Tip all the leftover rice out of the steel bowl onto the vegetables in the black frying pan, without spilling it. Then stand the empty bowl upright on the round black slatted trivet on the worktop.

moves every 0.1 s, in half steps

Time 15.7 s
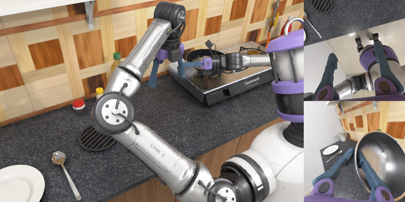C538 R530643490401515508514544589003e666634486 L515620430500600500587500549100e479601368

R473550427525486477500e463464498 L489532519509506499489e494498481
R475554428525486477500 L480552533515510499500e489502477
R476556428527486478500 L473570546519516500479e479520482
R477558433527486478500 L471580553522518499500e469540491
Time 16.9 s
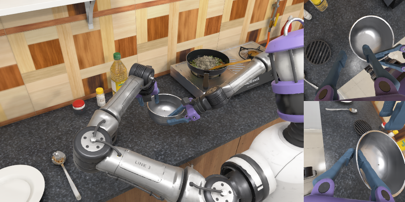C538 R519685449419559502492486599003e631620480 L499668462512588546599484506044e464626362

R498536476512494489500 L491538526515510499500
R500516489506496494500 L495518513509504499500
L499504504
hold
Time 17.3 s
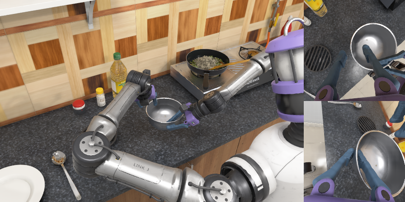C538 R519689447422562502489483598003e626619478 L498672465513585550599483502044e463630362

R500500500
hold
hold
hold
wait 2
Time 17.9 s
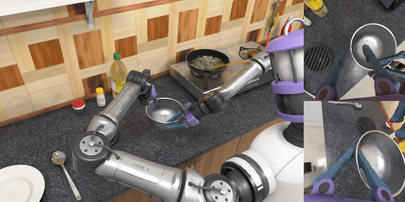C538 R518689447422562502489483598003e626619478 L498672465513585550599483502044e463630362

hold
hold
L500512500
L498526499499498502497
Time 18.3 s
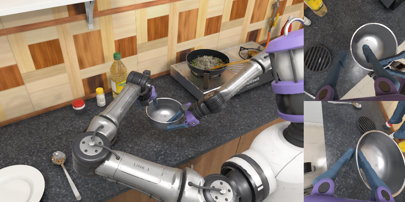C538 R519689447422562502489483598003e626619478 L498674465513585550599484502044e463630362

L496540499499496502500
L498548499501494503496
L500548500
L500542500499498502500
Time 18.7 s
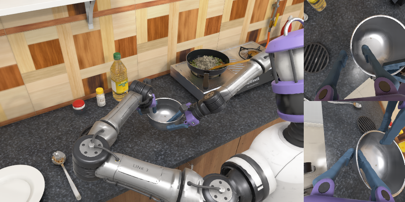C538 R519689447422562502489483598003e626619478 L498683465510585551599485505040e463634362

L500536500
L502530501e499504502
L500516500
hold
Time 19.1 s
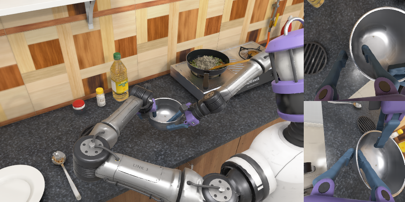C538 R519689447422562502489483598003e626619478 L498688465510586551599485506040e463635363

L500500500
L500500500500500500460
hold
hold
hold
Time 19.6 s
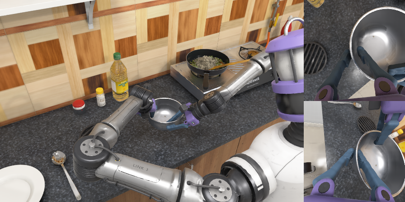C538 R519689447422562502489483598003e626619478 L498688465510586551599486506004e462635363

hold
hold
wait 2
R499500502500500500534
hold
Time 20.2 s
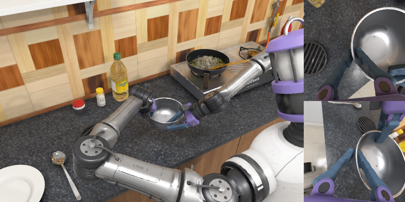C538 R519689447422562502489483598003e626619478 L498688465510586551599485506003e462635363

hold
hold
hold
hold
R501498498
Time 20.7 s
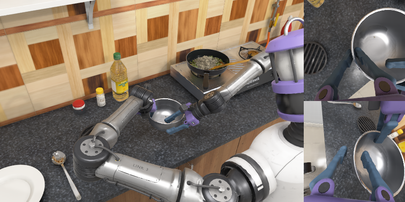C538 R518689447422562502489483598040e626619478 L498689465510586550599486506003e463635363

R503484499
R504468499
R511446500e517438476
R519426500500500500508e528418468 L498498499
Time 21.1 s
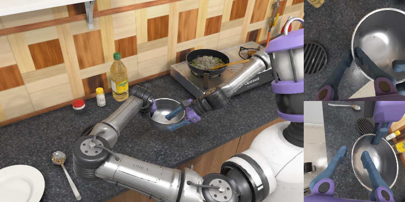C538 R519684447422562502489483598040e628612475 L498689465510586550599486506003e463635363

R538420507e552418467 L484498498501496498500
R557426512501500498524e572426470 L465498496501492498500
R573438515e586436471 L441500494501486498500
R583448518500500500526e593442469 L419498491500480500500
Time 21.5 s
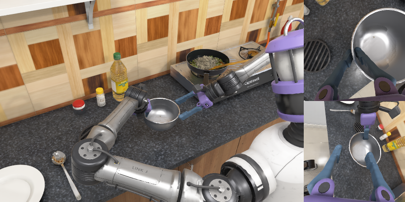C538 R531666450422562503489483598064e643596469 L490688464507586551598485512003e462636360

R584452519e597450464 L405500488500476500500
R584452521500500500516e604476475 L396500487501474498500
R582456520e611512498 L395500486501474498500
R576462518501498498506e607540516 L395502485500474500500
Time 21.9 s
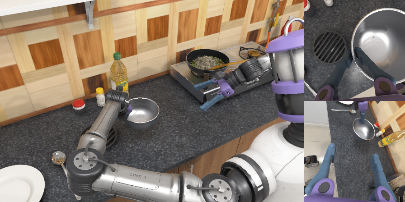C538 R550655454421561503490483598095e667591465 L468689461498585552594484529003e460637353

R561470515 L395506485500474500500
R541480510 L398510483503474499500
R520490505 L398516483503474499500
L398522483500476500500
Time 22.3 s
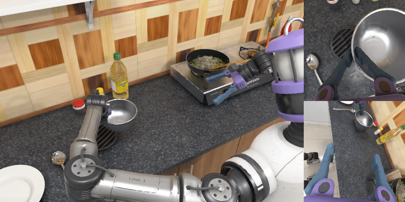C538 R559650456422562502489482598100e680598467 L445691458489585551586483547003e460639350

L405530486500478500500
L417536488503480499500
L438532491502484501500e500504511
L458520494500488500500e501502509
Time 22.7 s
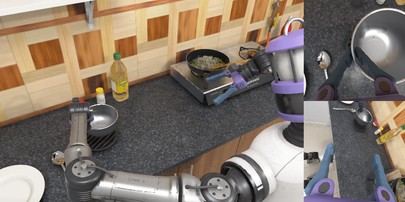C538 R559650456422562502489482598100e680598467 L427698455482585549578483560003e460642351

L478508497e500504506
hold
hold
hold
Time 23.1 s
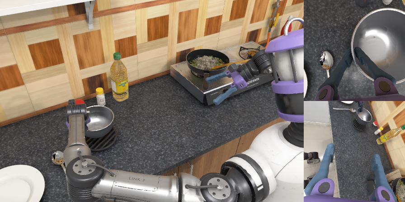C538 R559650456422562502489482598100e680598467 L424700454480585548577483562003e460642352

hold
hold
hold
L500496500
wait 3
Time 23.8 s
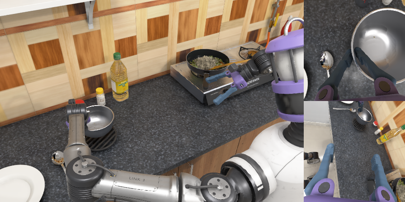C538 R559650456422562502489482598100e680598467 L424699454480585548577483562003e460642352

L502514501
L502530501501500498500
L499540502
L497540501501500498500
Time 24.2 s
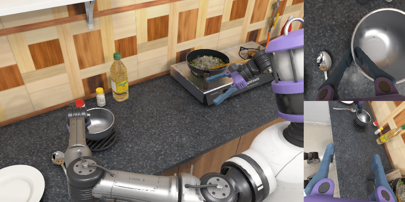C538 R559650456422562502489482598100e680598467 L424704454481585548577482562003e460644353

L500534500
L500524500
L502512501
hold
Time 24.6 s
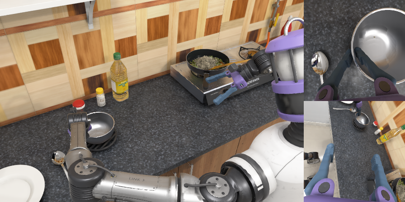C538 R559650456422562502489482598100e680598467 L424710455481585548577482562003e460647354

hold
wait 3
L498502499
hold
hold
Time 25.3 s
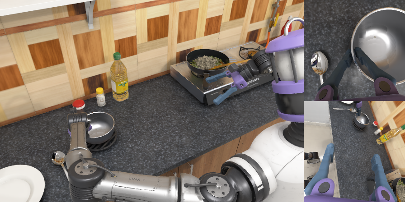C538 R559650456422562502489482598100e680598467 L424711455481585549577482562003e460647354

hold
hold
L500502500500500500534
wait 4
L500500500
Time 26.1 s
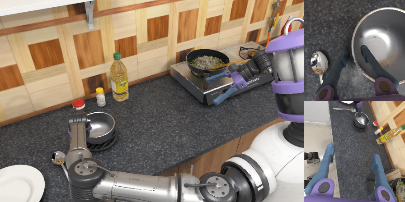C538 R559650456422562502489482598100e680598467 L424711454482586548577482562040e460647354

hold
hold
L500496500
L501482498
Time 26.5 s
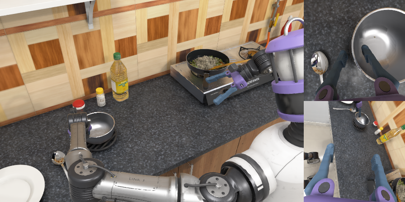C538 R559650456422562502489482598100e680598467 L424710454482586548577482562040e460647353

L501462496
L502436494500500500503
L504416489500500500522
L507406479
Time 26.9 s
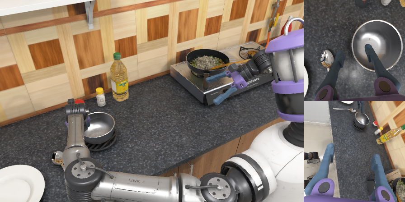C538 R559650456422562502489482598100e680598467 L425698453481585549577482562056e459643350

L509402474498500499532e502462469
L511406468
L514416467500500500524
L510436472
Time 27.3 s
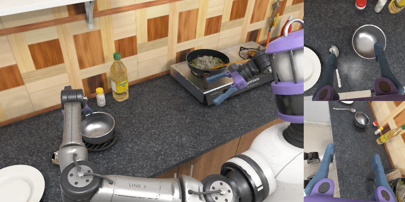C538 R559650456422562502489482598100e680598467 L428675445481585549577482562100e460636343

L507458481
L503480492
L501494498
hold
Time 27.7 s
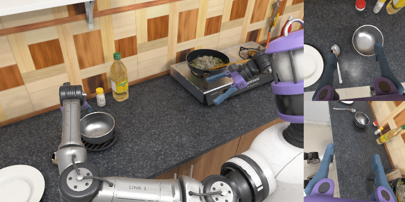C538 R559650456422562502489482598100e680598467 L428671444481585549577482562100e460635340

hold
hold
hold
hold
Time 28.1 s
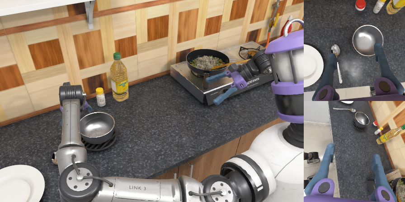C538 R559650456422562502489482598100e680598467 L428671444481585548577482562100e460635340

hold
hold
hold
hold
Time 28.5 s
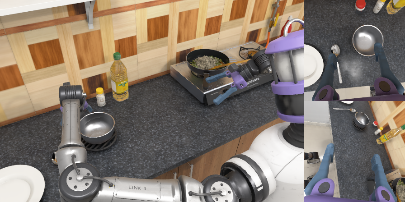C538 R559650456422562502489482598100e680598467 L428671444481585548577482562100e460635340

done
